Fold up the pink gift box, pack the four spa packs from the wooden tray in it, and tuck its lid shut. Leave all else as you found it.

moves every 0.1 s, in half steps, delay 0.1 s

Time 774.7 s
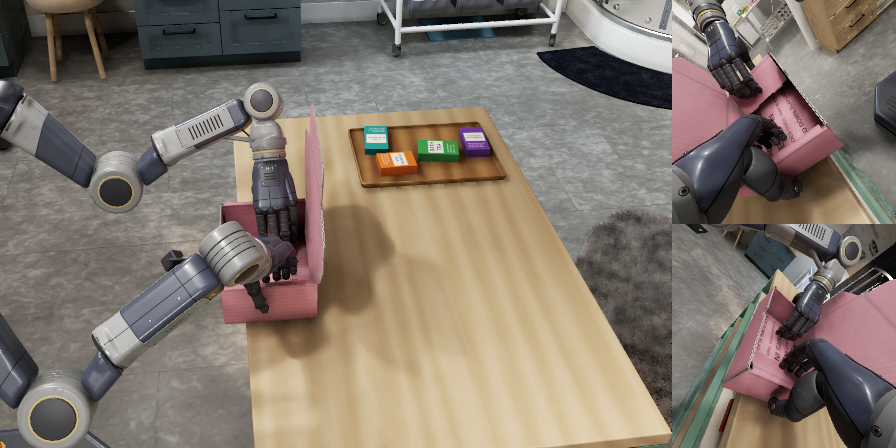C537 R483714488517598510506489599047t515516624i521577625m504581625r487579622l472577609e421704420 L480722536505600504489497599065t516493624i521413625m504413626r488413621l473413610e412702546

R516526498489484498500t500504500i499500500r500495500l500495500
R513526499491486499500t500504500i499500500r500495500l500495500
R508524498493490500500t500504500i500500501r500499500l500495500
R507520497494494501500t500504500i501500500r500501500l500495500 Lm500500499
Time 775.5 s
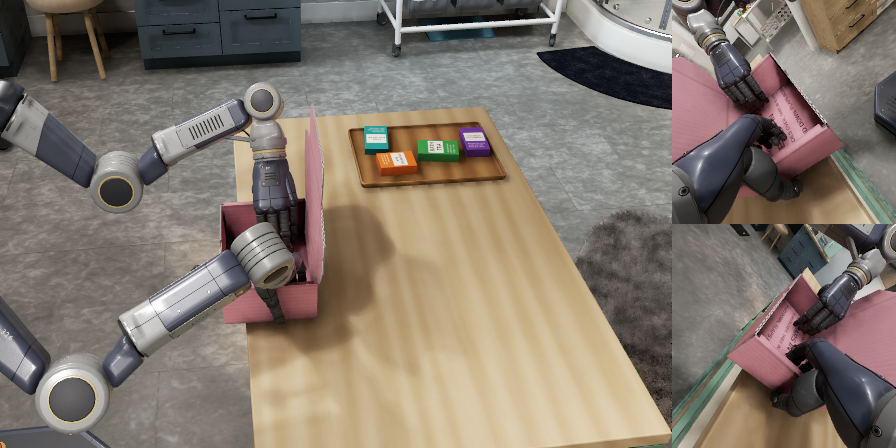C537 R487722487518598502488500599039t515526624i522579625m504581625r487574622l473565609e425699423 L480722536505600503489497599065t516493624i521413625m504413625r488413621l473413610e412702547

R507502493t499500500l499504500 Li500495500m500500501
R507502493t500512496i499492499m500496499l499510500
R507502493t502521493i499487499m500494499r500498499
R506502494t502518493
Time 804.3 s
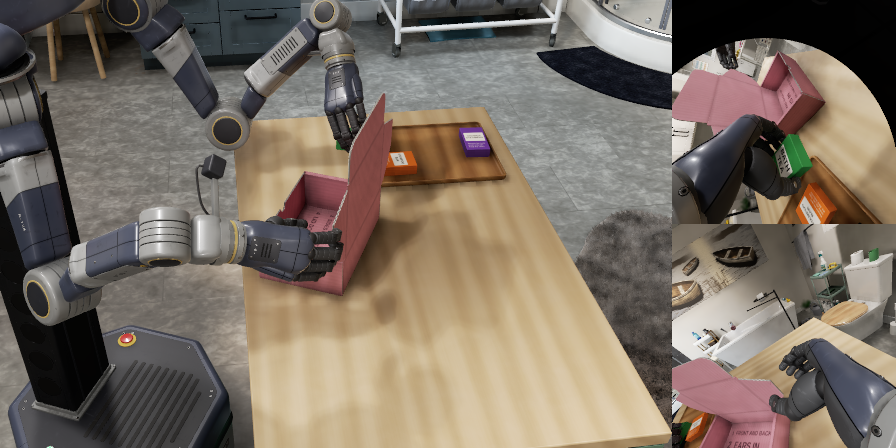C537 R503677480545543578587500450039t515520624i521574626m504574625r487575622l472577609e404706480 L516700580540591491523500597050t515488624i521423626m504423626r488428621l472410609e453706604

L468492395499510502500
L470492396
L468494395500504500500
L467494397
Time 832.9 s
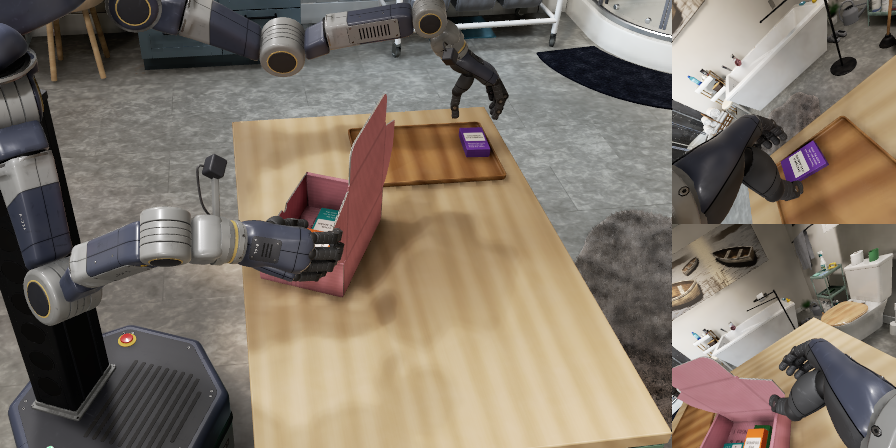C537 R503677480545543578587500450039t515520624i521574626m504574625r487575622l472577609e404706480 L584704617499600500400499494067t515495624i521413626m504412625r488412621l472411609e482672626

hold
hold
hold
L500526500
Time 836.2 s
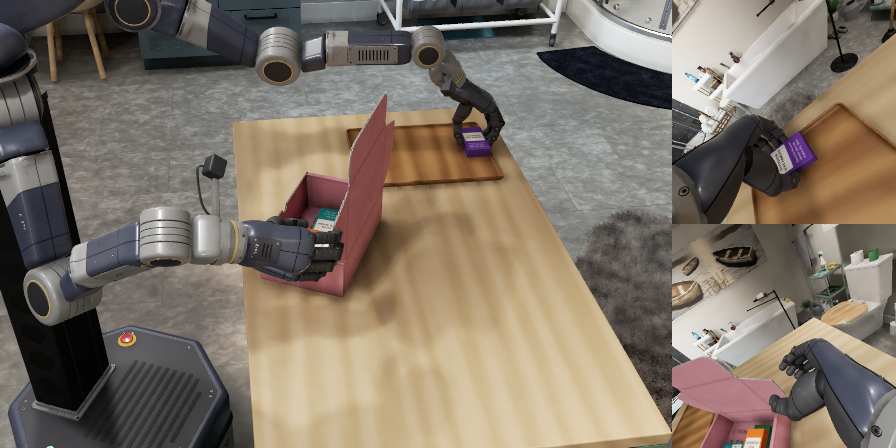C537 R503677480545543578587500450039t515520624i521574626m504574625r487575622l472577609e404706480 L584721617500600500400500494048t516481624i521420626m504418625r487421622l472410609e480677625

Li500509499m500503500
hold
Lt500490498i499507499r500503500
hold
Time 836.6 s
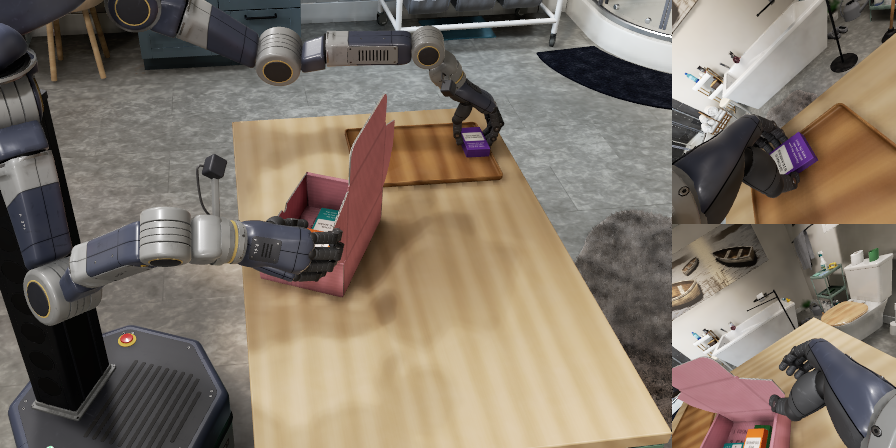C537 R503677480545543578587500450039t515520624i521574626m504574625r487575622l472577609e404706480 L584721617500600500400500494046t516482624i521421625m504420625r488422621l472410609e480677625

L497498501
L499494502
L499480502
L498460499
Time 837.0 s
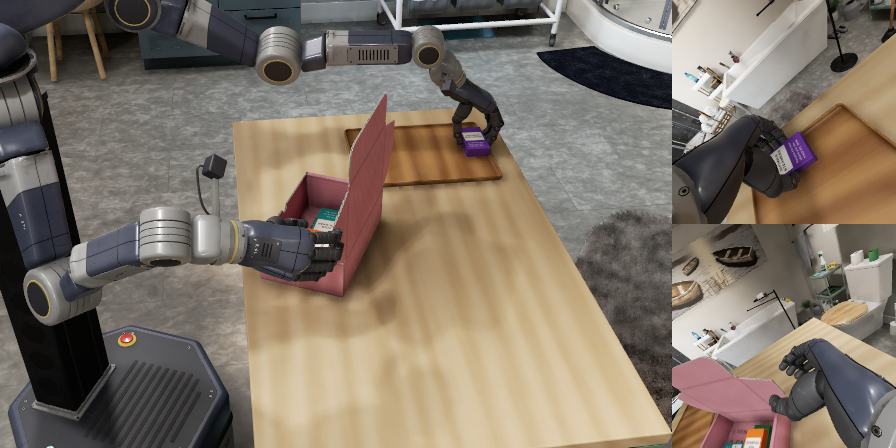C537 R503677480545543578587500450039t515520624i521574626m504574625r487575622l472577609e404706480 L584719617500600500400500494046t516482624i521421625m504420625r487423622l472410609e481676625

L486450496
L464450489500502500500
L441460480500504500500
L422466473500506500500
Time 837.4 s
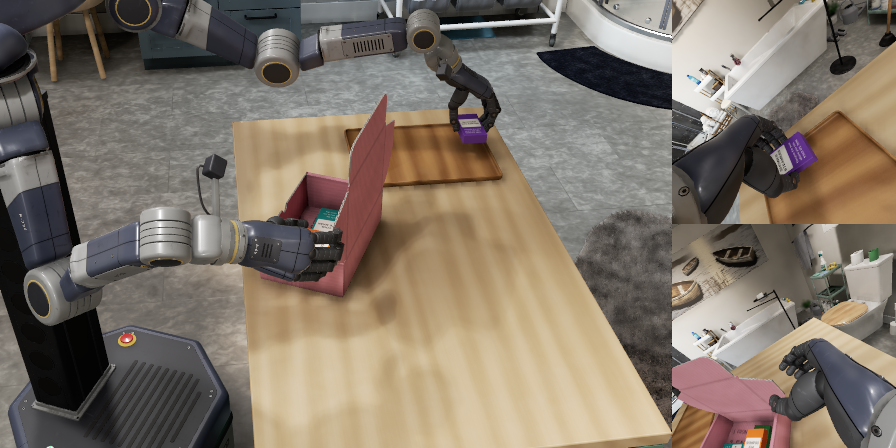C537 R503677480545543578587500450039t515520624i521574626m504574625r487575622l472577609e404706480 L578709615500600500400500495046t516482624i521421625m504420625r487423622l472410609e478681626

L408474468500508500500e458558513
L400478466500508500500e456556512
L398482462501508503500
L399486460501510503500
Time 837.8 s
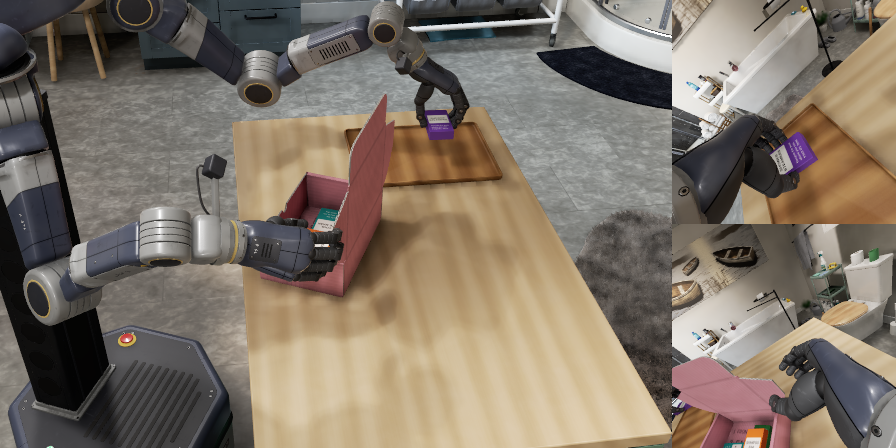C537 R503677480545543579587500450039t515520624i521574626m504574625r487575622l472577609e404707480 L557705607501600500400501501046t516482624i521421625m504420625r487423622l472410609e468694628

L399486457499510502500
L401488454499510502500
L404488449501510503500
L406488443501512503500
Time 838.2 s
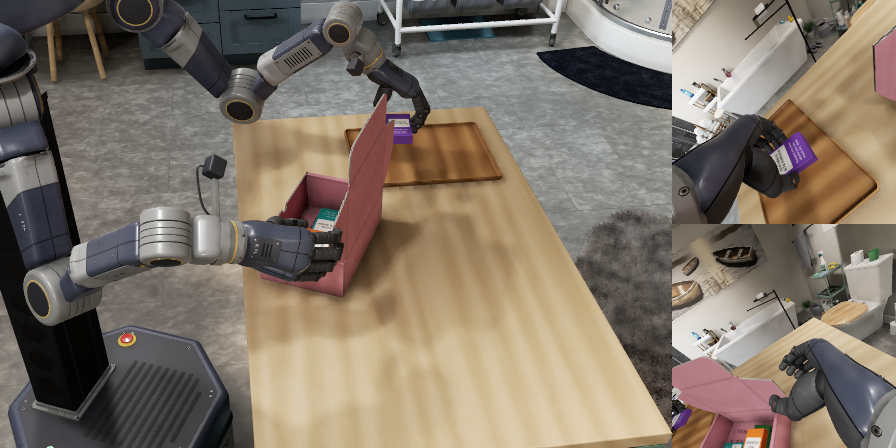C537 R503677480545543579587500450039t515520624i521574626m504574625r487575622l472577609e404706480 L539702599501600500400501507046t516482624i521421625m504420625r487423622l472410609e461701627

L414488434499512502500
L424488426500514500500
L438486416502516501500
L451486408501516503500
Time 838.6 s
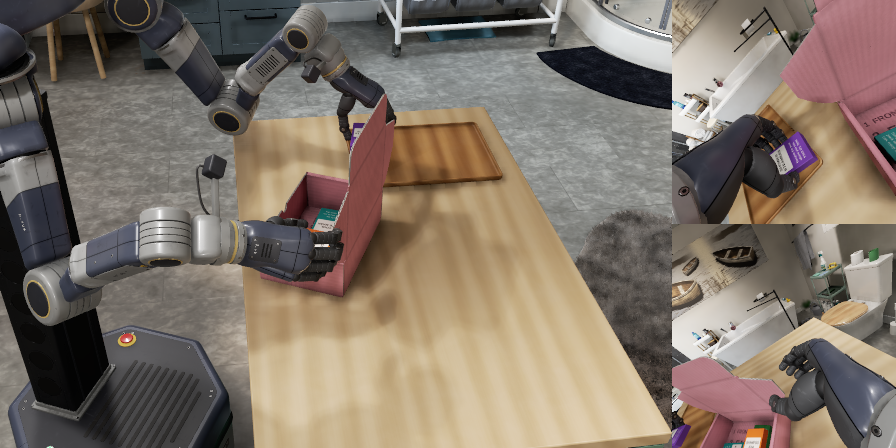C537 R503677480545543578587500450039t515520624i521574626m504574625r487575622l472577609e404706480 L520699581501600501402501518046t516482624i521421625m504420625r487423622l472410609e456705621

L459488402499514502500e521486468
L465492400500514500500e522484467
L467496401500512500500t499490499i501506500e519484460
L463498404499508502500
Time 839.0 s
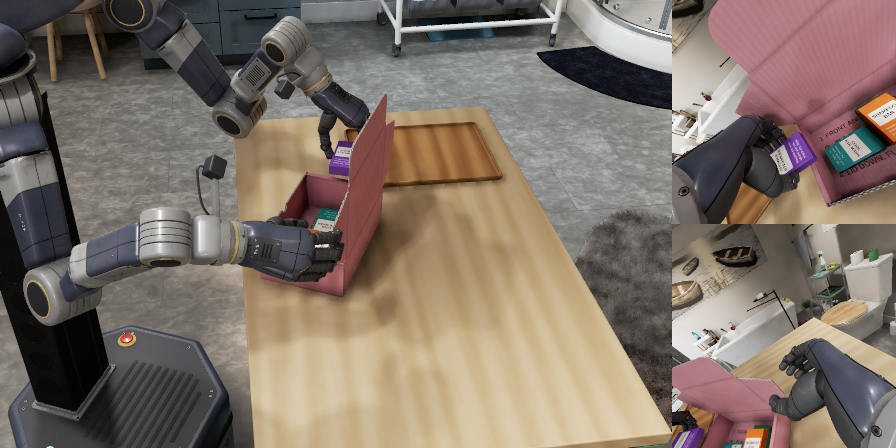C537 R503677480545543578587500450039t515520624i521574626m504574625r487575622l472577609e404706480 L514698562500600501404500527046t516482624i521421625m504420625r487423622l472410609e459703616

L464506412497506501500
L469518427498504499500
L476534449
L487554477500502500500
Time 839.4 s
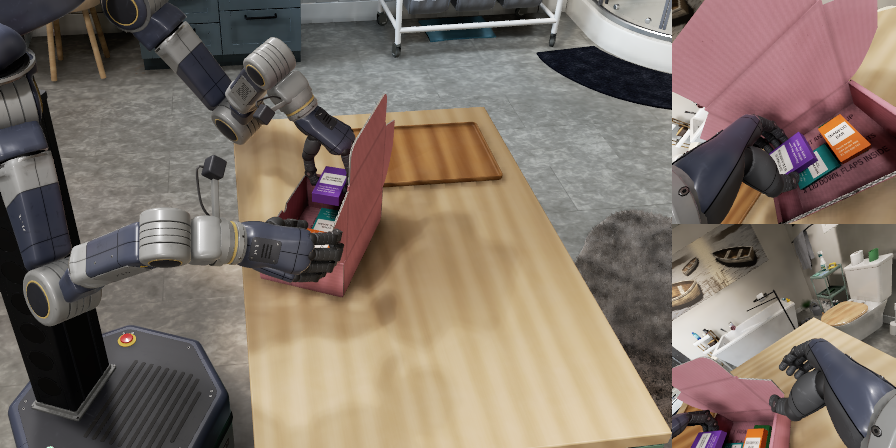C537 R503677480545542579587500450039t515520624i521574626m504574625r487575622l472577609e404706480 L506702542500600500405500531046t515482624i522421626m504420625r487422622l472410609e460702606

L497562498
L500558507
L500546507
L499532504
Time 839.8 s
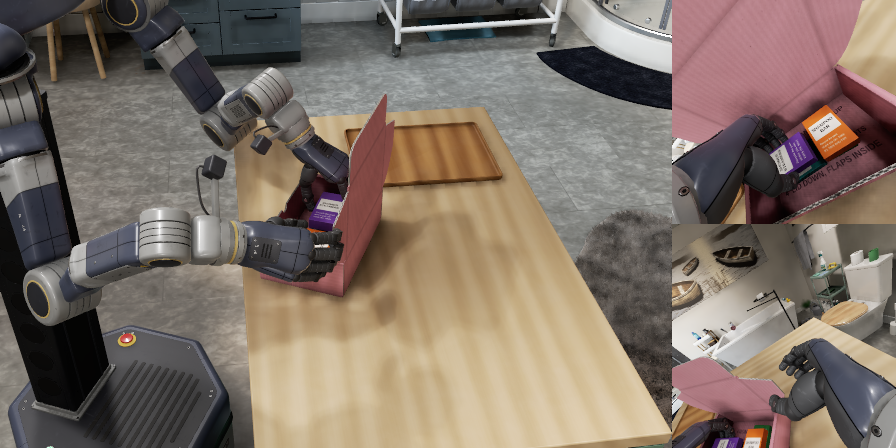C537 R503677480545543579587500450039t515520624i521574626m504574625r487575622l472577609e404706480 L506713542500600501405500532046t515482624i522421626m504420625r487422622l472410609e454706608

L499520502
hold
hold
Lt500492499i499505500
Lt500497500i500502500r500501500
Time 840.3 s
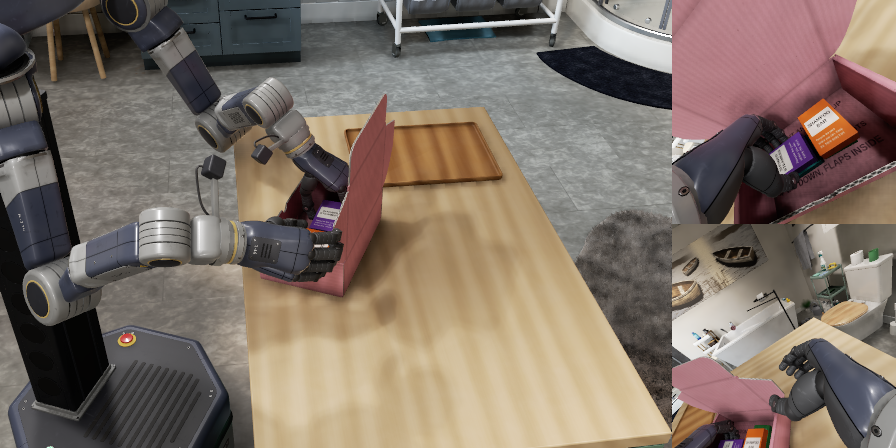C537 R503677480545542579587500450039t515520624i521574626m504574625r487575622l472577609e404706480 L506717542500600500405500532048t515483624i521420626m504420625r487422622l472410609e452708610

Lt500501500i500499500m500499500r500499500l500499500
Lt500502500i500498500m500497500r500498500l500498499
Lt500503500i500497500m500496500r500496500l500496499
Lt500504500i500496500m500495500r500495500l500495498
Lt500507500i500496500r500494500
Ll500499500
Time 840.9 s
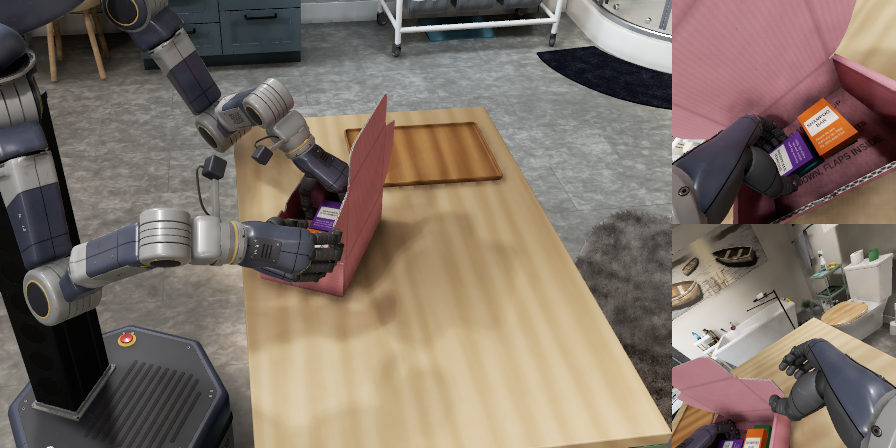C537 R503677480545542579587500450039t515520624i521574626m504574625r487575622l472577609e404706480 L506717542500600501405500532057t515487624i521416626m504415625r487416622l472405607e451708610

Lt500504500l500502501
Ll500505502
hold
Ll499502500
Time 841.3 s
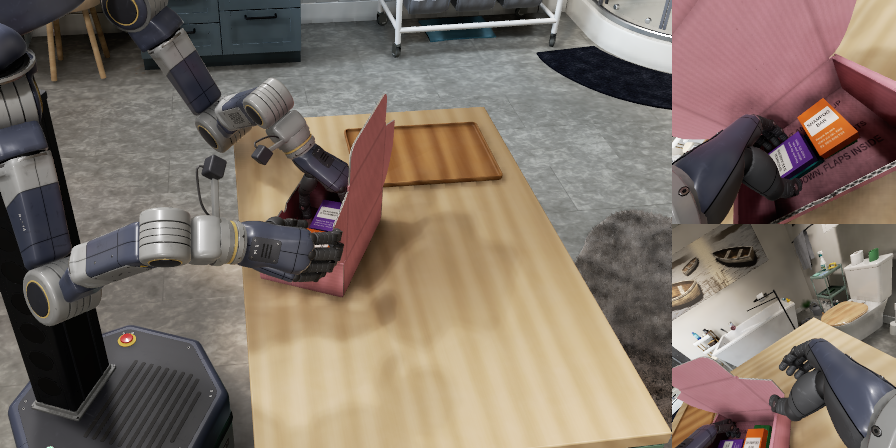C537 R503677480545542579587500450039t515520624i521574626m504574625r487575622l472577609e404706480 L506717542500600500405500532061t515491624i521415626m504414625r487414622l472409608e451708610

L499494502
L498484503498500499500
L496468502497500501500
L492436504494498501500l500497499
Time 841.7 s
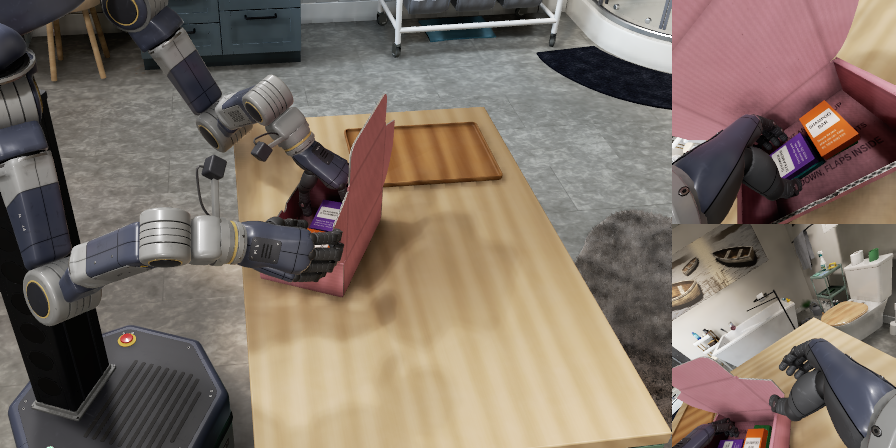C537 R503677480545542579587500450039t515520624i521574626m504574625r487575622l472577609e404706480 L506714542500600499405500532062t515491624i521415626m504414625r487414622l472413610e453707609

L492414504492498502500l500497499e542470487
L494440506
Ll499497499
L499498502
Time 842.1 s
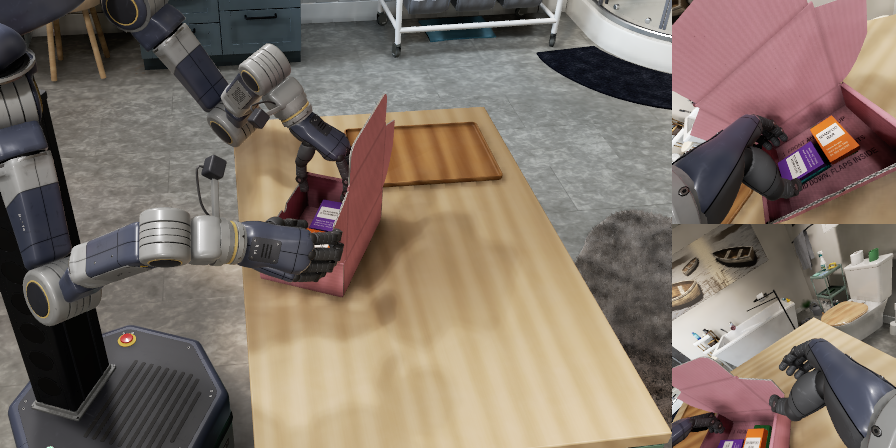C537 R503677480545542579587500450039t515520624i521574626m504574625r487575622l472577609e404706480 L505702543499600496405501531062t515491624i521415626m504414625r487414622l473412610e458703607

hold
L500498507497500501500t500496500i500503500m500504500r500504500l500501500
L506490535492498502500t500489500i500510500m500511500r500511500l500509500
L514482566483498503500t500499500i500503500m500504500r500505500l500505499
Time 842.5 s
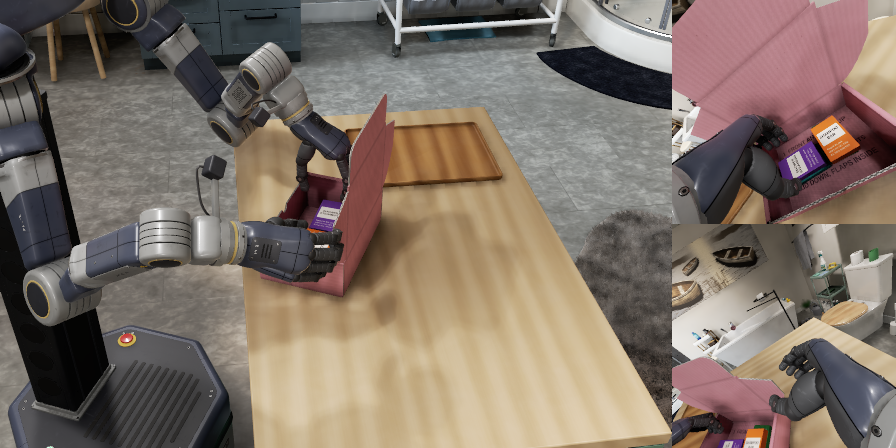C537 R503677480545542579587500450039t515520624i521574626m504574625r487575622l472577609e404706480 L505702544499600494405501531058t515489624i521417626m504417625r487417622l473414610e458703608

L520478590475496505500t500495500i499502500m500501500r500505500l500506499
L522476598472496506500t500498500i500505500m500503500r500503500l500497499
L522472601472496506500t500496500i500506500m500505500l500503500
L525472597471494507500t500500499i500501500m500501500
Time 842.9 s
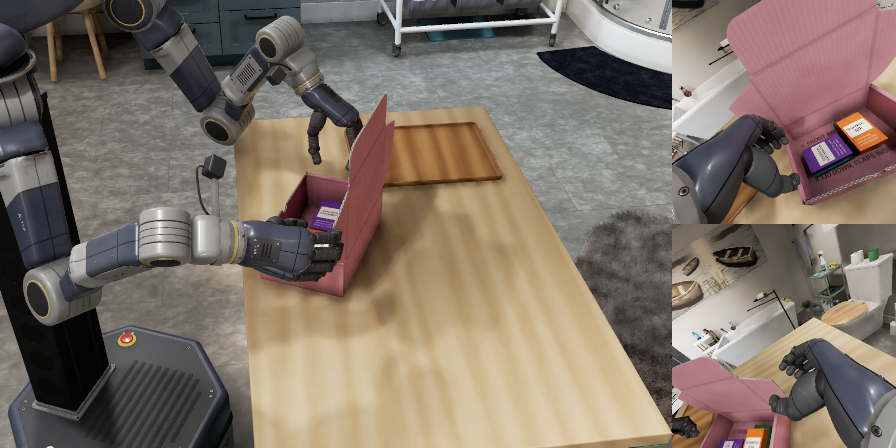C537 R503677480545542579587500450039t515520624i521574626m504574625r487575622l472577609e404706480 L510697562496597476404503528045t515483625i521424626m504423625r487424622l473419609e453708616

L527472590471494507500t500494499i500503499m500501500l500504500
L528470581471496507500t500498500i500501499m500502500
L529468565471496507500t500498500i500503500m500502500
L531466547471494507500t500494500i500504500m500503500
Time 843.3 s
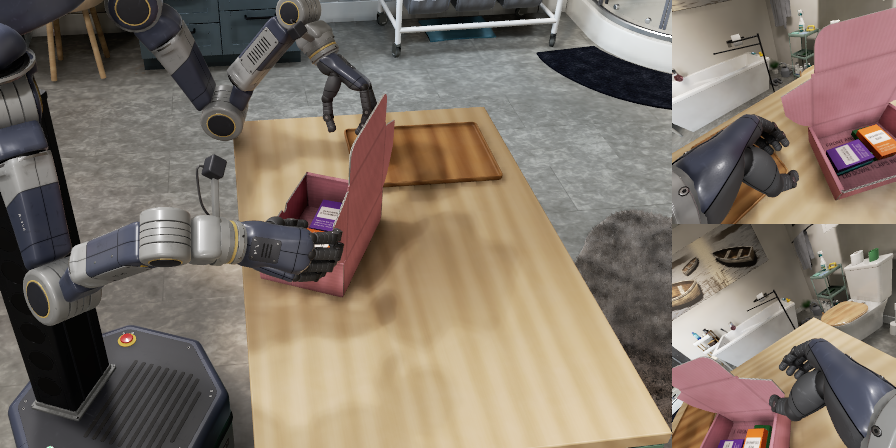C537 R503677480545543579587500450039t515520624i521574626m504574625r487575622l472577609e404706480 L516690580492589455403503523039t515480624i521427625m504425625r487425622l473423609e451709622

L533466529471494507500t500501500i500499500m500501500
L534464518472496506500t500502500m500499500
L534464506472496506500m500499500
L534464499472494506500
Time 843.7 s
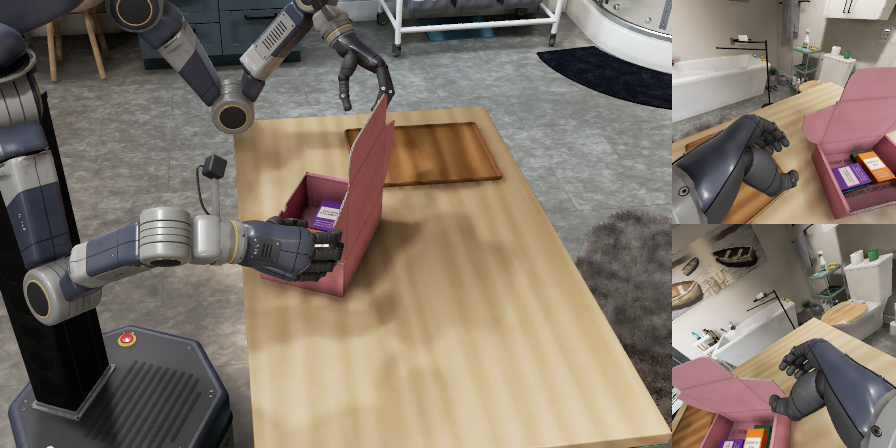C537 R503677480545543578587500450039t515520624i521574626m504574625r487575622l472577609e404706480 L523682585490577437402503519039t515480624i521426625m504426625r487425622l473423609e455706624

L533468490472494506500
L532474485470494506500
L529484481470494506500
L525494476472494506500
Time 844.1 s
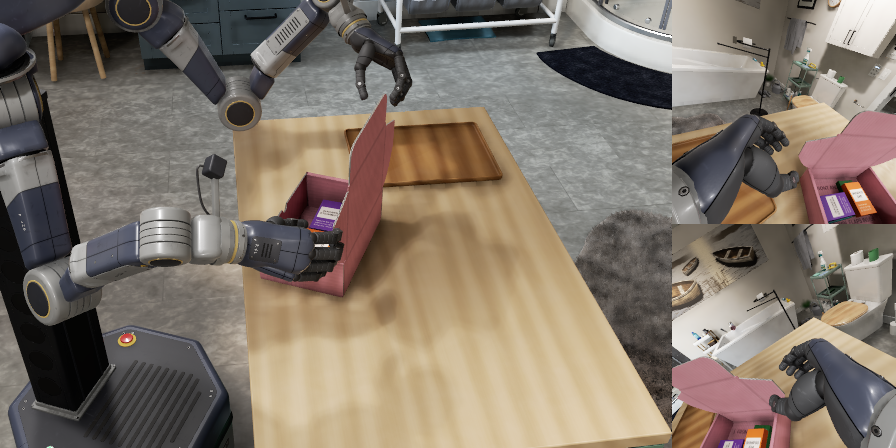C537 R503677480545543578587500450039t515520624i521574626m504574625r487575622l472577609e404706480 L531675582489560421401502515040t515481624i521426625m504426625r487425622l473423609e459703623

L519508467472494506500
L514518464475496505500
L505514477483498503500
hold
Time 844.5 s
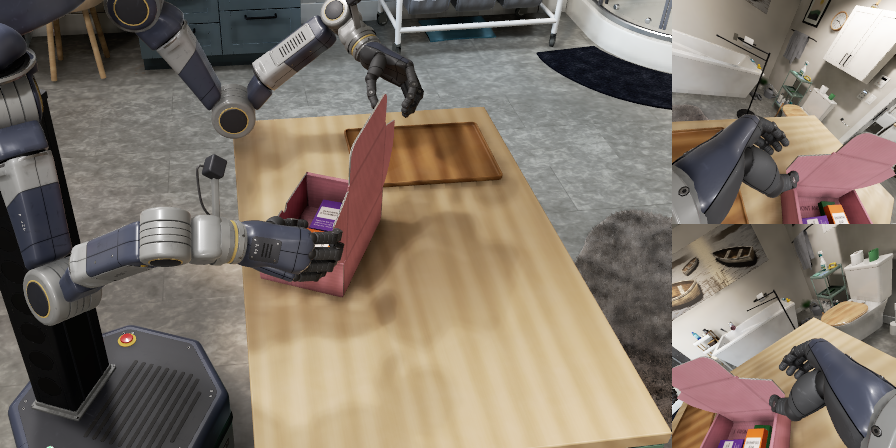C537 R503677480545543578587500450039t515520624i521574626m504574625r487575622l472577609e404706480 L535677575490544411401500512040t515481624i521426625m504426625r487425622l473423609e456706619

hold
hold
R503504509t500505500i500494500m500496501r500495500l500494500 L497504491t500495500i500504500m500505500r500506500l500504500
R508508517 L494508480
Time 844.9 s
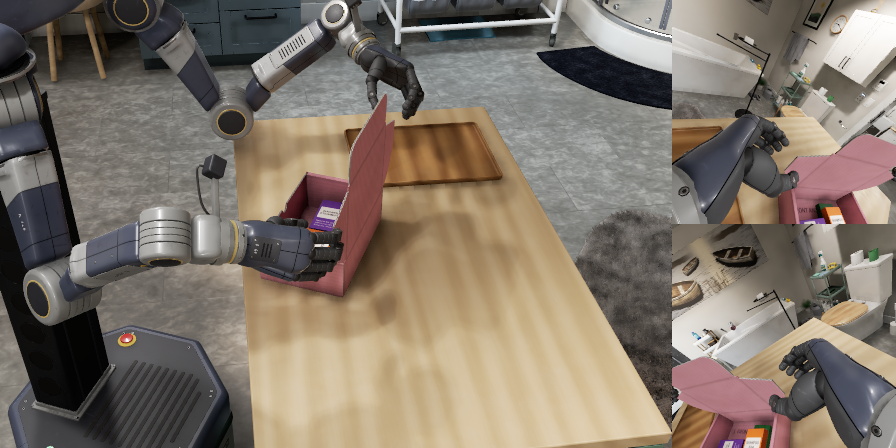C537 R503677480545543578587500450039t515520624i521574626m504574625r487575622l472577609e404706480 L535677575490542410401500511040t515481624i521426625m504426625r487425622l473423609e455706618

R511512524i500494500m500495500r500495500l500494500 L494512472i500504500m500505500r500506500l500504500
R514514526t500504500i500494500m500494500r500495500l500495500 L495514471t500497500i500504500m500505500r500506500l500504500
R514514526500502500500i500494500m500494500r500495500l500495500 L494514470t500497500i500504500m500505500r500506500l500504500
R512512525t500504500i500494500m500495500r500495500l500495500 L494512472t500497500i500504500m500505500r500506500l500505500
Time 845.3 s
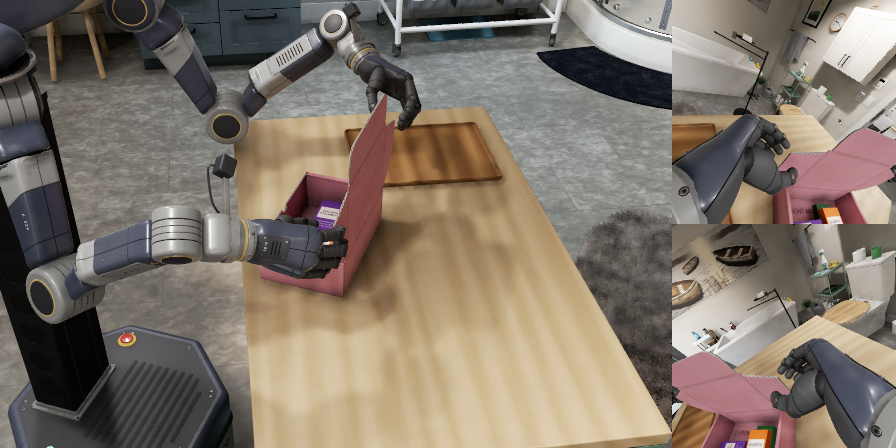C537 R506680485545543578587500450025t515526624i521566626m504567626r487567622l472568609e404708483 L535680568490543410401500511028t515475624i521432625m504433625r487434622l473429609e453708617

R508510520t500504500i500494500m500494500r500495500l500495500 L495510478t500497500i500504500m500505500r500506500l500505500
R506506516t500504500i500494500m500494500r500495500l501495500 L495506485t500497500i500504500m500505500r500506500l500505500
R503502509t500504500i500494500m500494500r500494500l501495500 L496504492t500496500i500504500m500505500r500506500l500505500
R499500504t500504500i500493499m500494499r500494500l500495500 L498502496t500496500i500505500m500505500r500501500l500506500
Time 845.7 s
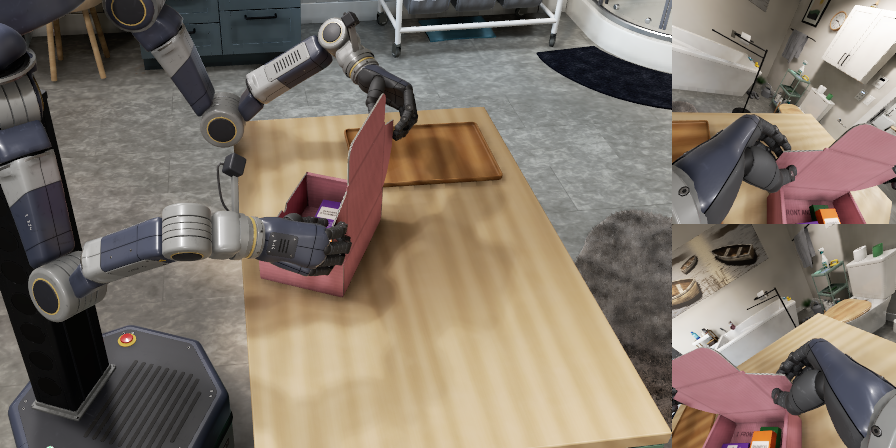C537 R509682489546542578586501449014t515530624i521558626m504559626r487561622l472562609e404709485 L534682564490543410401500511019t515472624i521437625m504439625r487441622l473435609e451709615

Rt500504500i500493499m500494499r500494500l500496500 Lt500496500i500505500m500505500l500505500
Rt500505500m500495500r500494500l500496500 Lt500496500i500505500m500505500l500506500
Rt500505500m500496500r500494500l500495500 Lt499496500i500505500m500506500l500506500
Rt500505500r500498499 Lt499496500i500505500l500506500
